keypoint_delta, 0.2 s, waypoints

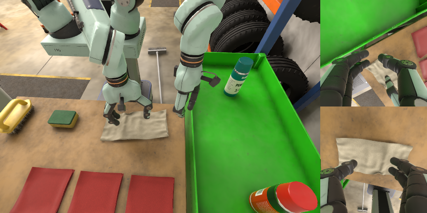R -118 480 315, 4 100 -4, -99 3 -10, 89, tips 0 -57 177, 15 55 178, -15 55 178. L 76 432 316, -1 99 -14, -47 -13 -87, 23, tips 0 23 177, 15 -22 178, -15 -22 178. Camera 1345, -2 80 60, 100 2 0

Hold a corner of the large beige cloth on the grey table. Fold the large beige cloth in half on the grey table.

R503502488496504505486497516t500500500i500500500m500500500 L500500500500500500500500500t500500500i500500500m500500500
